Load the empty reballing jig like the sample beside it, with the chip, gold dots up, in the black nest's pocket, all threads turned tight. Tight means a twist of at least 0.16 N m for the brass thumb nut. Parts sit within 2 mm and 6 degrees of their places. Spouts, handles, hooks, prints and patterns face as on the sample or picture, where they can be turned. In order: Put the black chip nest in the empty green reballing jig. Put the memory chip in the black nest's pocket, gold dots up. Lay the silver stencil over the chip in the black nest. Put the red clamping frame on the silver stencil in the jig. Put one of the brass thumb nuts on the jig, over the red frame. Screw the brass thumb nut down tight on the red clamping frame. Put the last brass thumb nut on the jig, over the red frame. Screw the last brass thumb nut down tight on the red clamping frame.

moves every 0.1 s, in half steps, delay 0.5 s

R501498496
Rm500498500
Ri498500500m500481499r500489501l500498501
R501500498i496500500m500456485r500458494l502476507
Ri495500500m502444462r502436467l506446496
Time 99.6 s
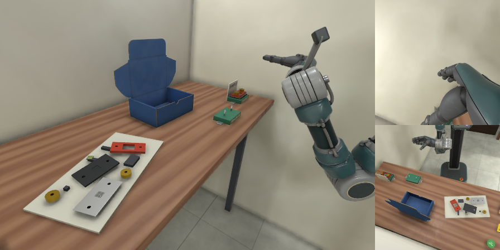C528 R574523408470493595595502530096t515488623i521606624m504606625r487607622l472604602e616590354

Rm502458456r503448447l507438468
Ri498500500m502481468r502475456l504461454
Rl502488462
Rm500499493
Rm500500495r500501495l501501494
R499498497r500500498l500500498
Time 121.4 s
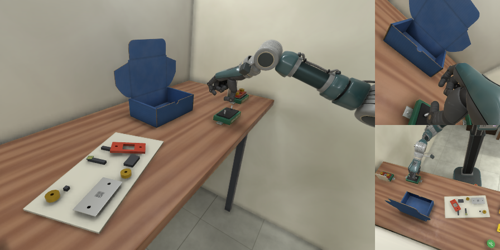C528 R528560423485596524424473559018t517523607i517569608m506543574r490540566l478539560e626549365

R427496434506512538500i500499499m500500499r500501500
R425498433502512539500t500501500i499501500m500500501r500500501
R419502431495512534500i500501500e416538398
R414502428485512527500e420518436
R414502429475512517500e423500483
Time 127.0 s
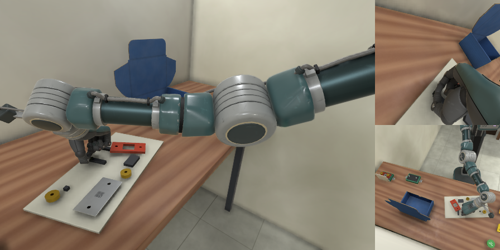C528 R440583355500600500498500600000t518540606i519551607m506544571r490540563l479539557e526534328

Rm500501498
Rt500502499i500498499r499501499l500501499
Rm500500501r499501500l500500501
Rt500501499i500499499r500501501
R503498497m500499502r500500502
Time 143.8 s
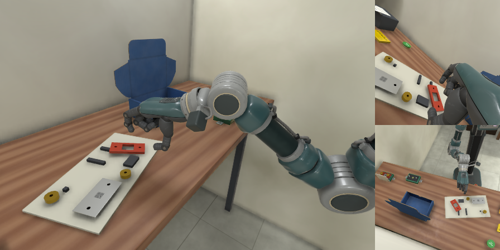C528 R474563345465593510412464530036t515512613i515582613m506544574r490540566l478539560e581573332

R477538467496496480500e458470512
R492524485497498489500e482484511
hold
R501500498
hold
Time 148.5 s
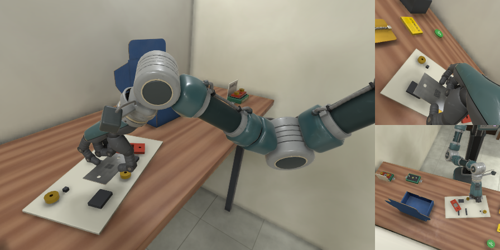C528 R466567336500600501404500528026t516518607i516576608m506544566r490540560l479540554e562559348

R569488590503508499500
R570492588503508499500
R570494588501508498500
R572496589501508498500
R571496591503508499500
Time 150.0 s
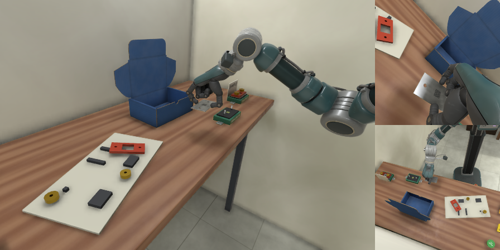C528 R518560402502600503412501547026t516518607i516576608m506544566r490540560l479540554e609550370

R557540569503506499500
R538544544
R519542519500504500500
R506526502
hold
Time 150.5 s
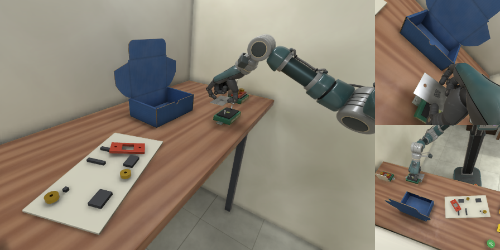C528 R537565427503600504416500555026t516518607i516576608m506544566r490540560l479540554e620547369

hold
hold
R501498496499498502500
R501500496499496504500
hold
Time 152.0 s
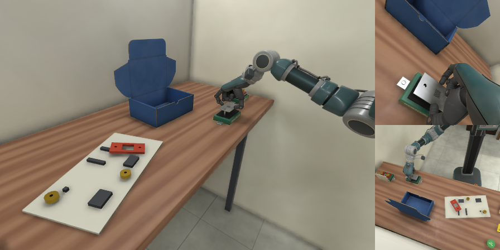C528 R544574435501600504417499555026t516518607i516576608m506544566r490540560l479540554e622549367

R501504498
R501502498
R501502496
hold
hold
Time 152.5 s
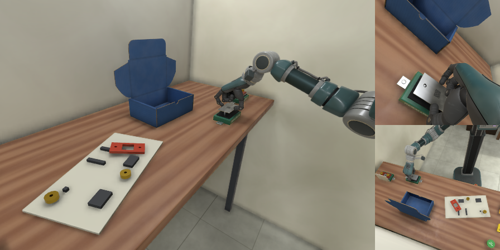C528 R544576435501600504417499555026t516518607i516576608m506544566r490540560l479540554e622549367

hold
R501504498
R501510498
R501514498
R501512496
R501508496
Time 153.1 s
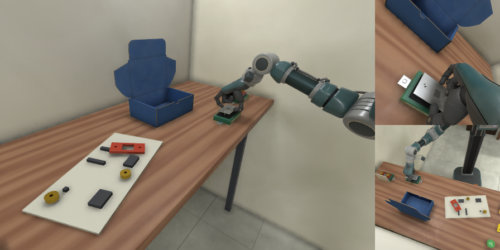C528 R544577435501600504417499555027t516518607i516576608m506544566r490540560l479540554e622549366

hold
hold
Rt501503499i500497499r500501500
Rt500501500i500499500
Rt500499500i500501500r500499500
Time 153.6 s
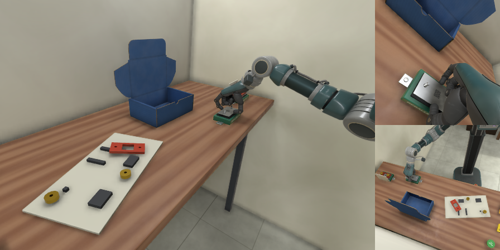C528 R544580435501600504417499556027t516518607i517576608m506544566r490540560l479540554e622550366

Rt499498500i500502500r500499500
Rt499498500i500502500
Rt499497502i499503501
Rt499496504i499506506m500500501r500500501l500500501
Ri499506506m500500504r500500503l500499502
Rt499496504i499503504m500500506l500498503
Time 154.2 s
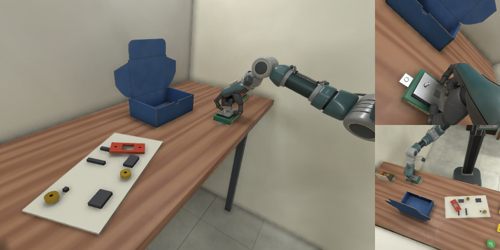C528 R544580435501600504417499556028t516517607i516576608m506544566r490540560l479540554e622550366

Rt499496504m500500506r500501503
Rt499495504i500499500r500501503l500500502
R503500497t499494503m500500502r500500502l501500502
R503494497r500500502
R503474499t501496501
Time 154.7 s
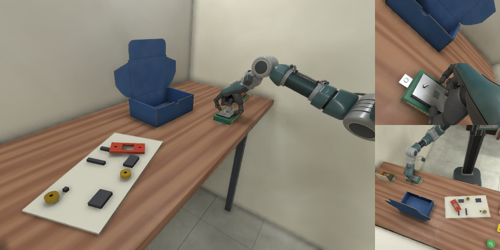C528 R544579436501600504417499556034t515514610i515583614m506544570r490540562l479539556e622550366

R501452498t501501499r500500501l500501501
R501460496
R501482496t500502499
Rt500501499
hold
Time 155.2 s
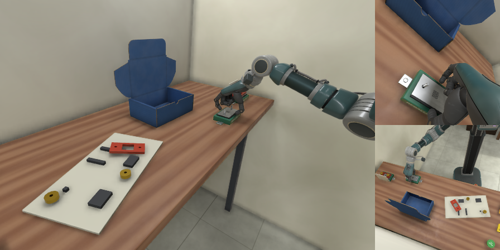C528 R544577436502600503417500556039t514509614i515582614m506544574r490540565l479538559e622549367

hold
R490478486509504505500t500501500i500499500e497514489
R476458471519510513500t500504500i500495500m500500499r500500499l500500499
R458452455526514517500t500502499i500499500m500500501r500500501l500500501
R448462447527516521500t500503500i500497500m500500499r500500499l500500499
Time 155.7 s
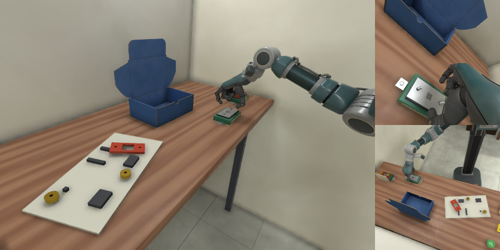C528 R544572436501600504417499555037t515511612i515582614m506544574r490540566l479539559e622548368

R439472442525516525500t501505500i501496499m500500497r500500497l500500498
R438480440525516527500t501506499i501494498r500500497l501500497
R436484439522514528500m500500497r500500497l501501497
R437488437519514532500t500503499m500500497r500500497
R437490437516514535500t499494500i499506500m500500504r500500503l500500503
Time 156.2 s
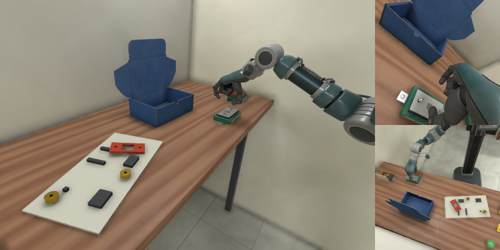C528 R536564429492598519423482561033t515514612i515580614m506544574r490540566l479539559e621554362

R437492437513512536500t500497500i500503500m500500503r500500503l500499503
R433494436510512535500t500495498i499505498m500500504r500500504l500499503
R430496433503512535500t500499499i500500499e442534414
R422498430494512530500t500503499i500497499m500500498r500500498l500500499e449518445
R420500429484510522500t500499499i500501499m500500501r500500501l500500501e451504484
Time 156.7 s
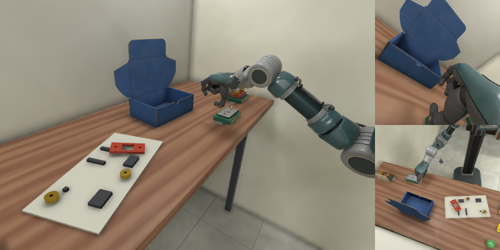C528 R520561415472588538440453565025t515519611i516575612m506544570r490540562l479540556e611569344

R421502434473512512500t500498499e444494517
R423502439466512501500l500500501e428488527
R426502442465512493500e416482531
R428506443466512487500e412476532
R431508446468514483500e410468536
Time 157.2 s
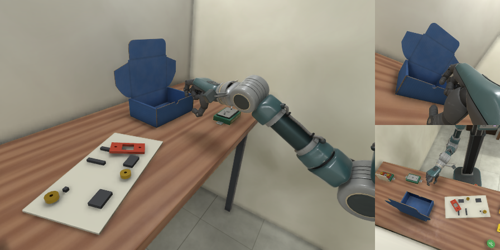C528 R500560399454579541462441571028t515517610i516577610m506544572r490540564l479539559e597576327

R433510446468514481500e408462535
R433514446471516480500e408456531
R435520447474516477500e409450527
R437528450477516474500e411446521
R442534453479516474500e416446512
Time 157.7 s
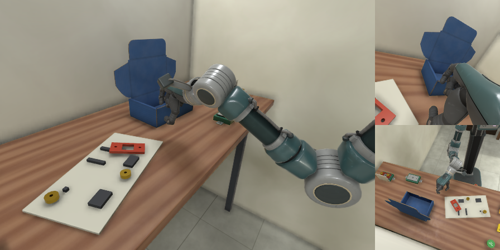C528 R481562385463590521469466589033t515514609i515580610m506543574r490540566l479539560e577571334

R457540465482514477500e433456499
R473538479487512481500
R491526489493506489500
hold
hold
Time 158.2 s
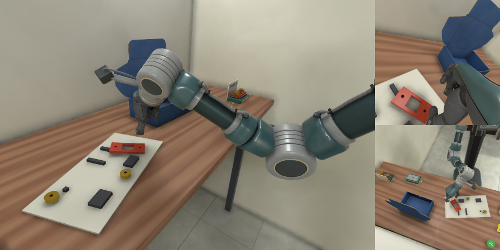C528 R465569372484599504478493597033t515514609i515580610m506543574r490540566l479539560e555559340

hold
hold
hold
R501516498500506500500
R501534498499512502500
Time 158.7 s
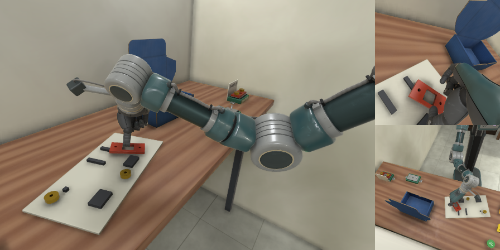C528 R462574369492600498483501599033t515514609i515580610m506543574r490540566l479539560e549556339

R501540496497512501500
R501534496499508502500
R499526496
R499522496
R501510498
R501504498
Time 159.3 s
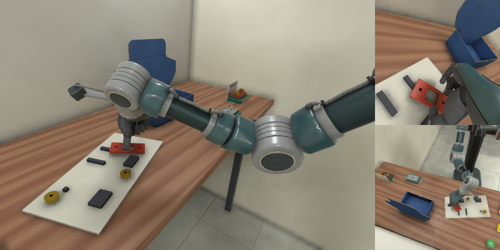C528 R462579369492600498488501599033t515514609i515580610m506543574r490540566l479539560e549556337

hold
hold
hold
Rt501505498i501495498
hold
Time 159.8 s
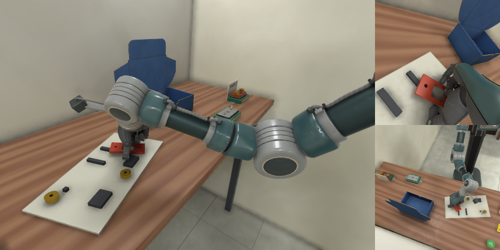C528 R462584369491600498490501600033t515514609i515580610m506543574r490540566l479539560e550557336

hold
Rt500503499i500496500
Rt500501499i500499499
Rt500503499i500497499m500500499r500500499l500500499
Rt501505499i501495498m500500497r500500497l501500497
Rt501506499i501494498
R503494499i501493498m500500497r500500497
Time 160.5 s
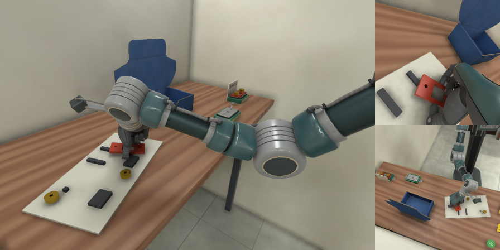C528 R461585369491600498490501600026t516518607i516576608m506543574r490540566l479539560e550557336

R503486499t500506499m500500497r500500497l501500497
R501476498m500500497
R501464498m500500497r500500497
R501468498m500500497r499500497l500500498
R501480498
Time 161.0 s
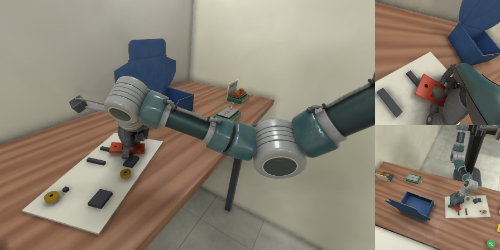C528 R461585369491600498490501600024t517519607i516574607m506544572r491540564l479539557e550557336

Rm500500497r500501497l500501498
R501498496
Rt500506498m500500497r500501498
Rm500501498r499501499l500501499
hold
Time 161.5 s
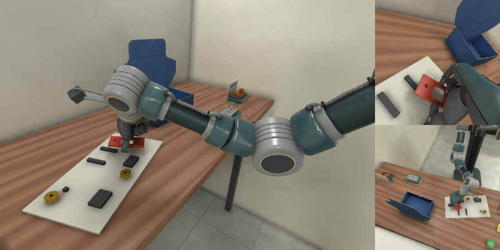C528 R461579369491600498490501600024t516519607i516574607m506544567r490540560l479539554e548556336

R508484503500498500500
R516460509500492500500r500501499l500501499
R534442526503486499500
R555438543503480497500
R575446559503478497500e557504565
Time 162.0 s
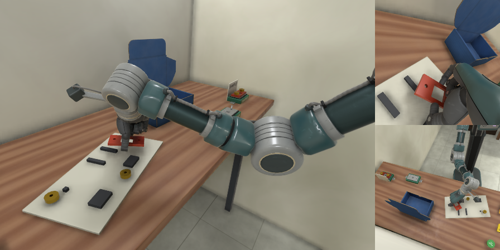C528 R461578369491600498490501600024t516519606i516574607m506544564r490541557l479540552e548556336

R585456568501476496500
R588466571503476497500
R588474571503476497500
R590480572503478497500
R592486572501478496500
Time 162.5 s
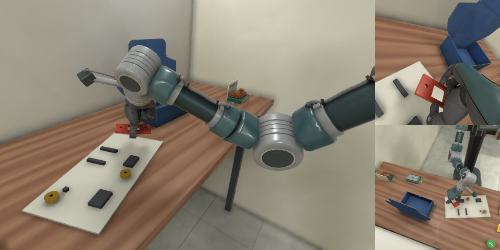C528 R469568375493600498479500598025t516520606i516574607m506545563r490542556l478542551e555557345

R592490572501478496500
R592494572501476496500
R592496572503476497500
R593500575503478497500
R594504573501478498500
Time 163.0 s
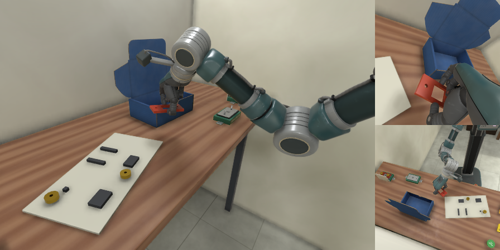C528 R490561391495600500462498592025t516520606i516574607m506545563r490542556l478542551e572557357

R592508572501478496500
R592514572501476496500
R590520572503476497500
R588530567501478496500
R581542560501480496500
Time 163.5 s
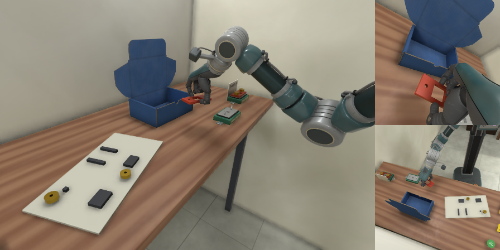C528 R515560412498600501442498581025t516520606i516574607m506545563r490542556l478542551e600554367

R563548546501482496500
R536548525503488499500
R513536506503494499500
R503518499
hold
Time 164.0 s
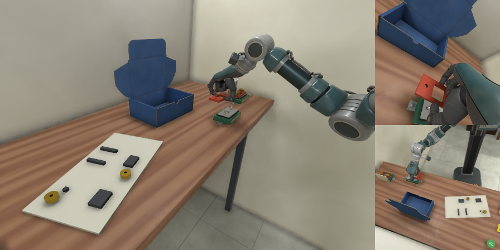C528 R538565430500600502427499568025t516520606i516574607m506545563r490542556l478542551e617551367

R501498496500500500500
R501498496
hold
R501502496
R501504496499498502500
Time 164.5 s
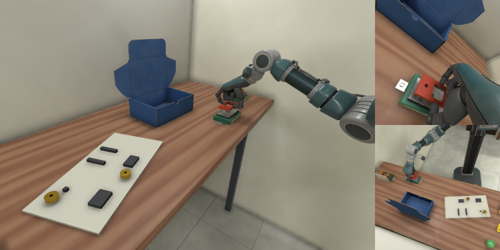C528 R544574435501600503422499562025t516520606i516574607m506545563r490542556l478542551e620551365

R501506496
R501504498
R500502500
R500502500
R501502498
R501504496
hold
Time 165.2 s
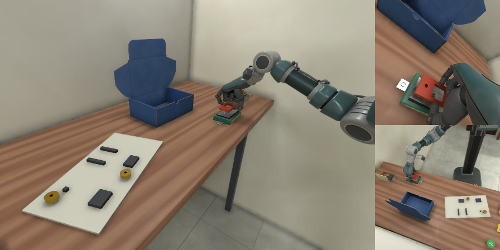C528 R544575435500600502421499561025t516520606i516574607m506545563r490542556l478542551e620552365

hold
hold
R501504498
R501510498
R501514496
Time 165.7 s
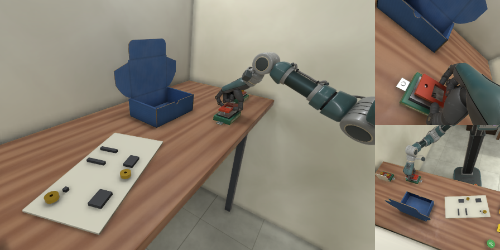C528 R544576435500600502421499561025t516520606i516574607m506545563r490542556l478542551e620552364

R503512497
R503508497
hold
hold
Rt501504500i501495499r500501500
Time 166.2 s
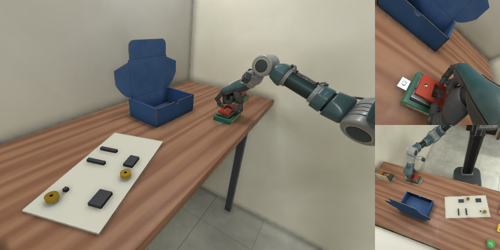C528 R544578435500600502421499561025t516520606i516574607m506545563r490542556l478542551e620553364

Rt500501500i500498500
Rt500499500i500501500r500499500
Rt499499500r500499500
Rt499498500i500502500
Rt499498501i500502500
Rt499497502i499504501
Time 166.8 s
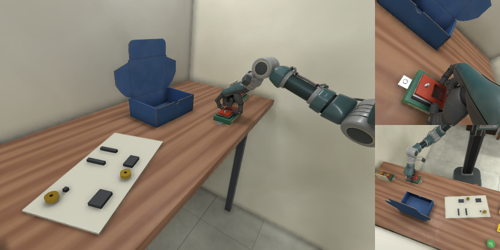C528 R544579435500600502421499561025t517519607i517574607m506545563r490543556l478542551e620553363

hold
Rt500499500m500499503r500499502l500499502
Rt500499500i500501501m500499504l500499504
hold
R501494498m500500502r500500502l500500502
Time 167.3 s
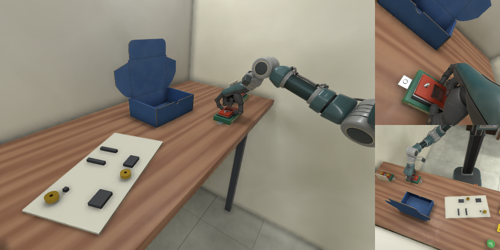C528 R544579435500600502421499561029t516516608i516577608m506545563r490542556l478542551e620553363

R501484498l501500500
R501464498m500500502r500500502l501499501
R501452498m500500504r500500503l501499503
R501462498m500500505r500500504l501498503
Rm500500504l500499503
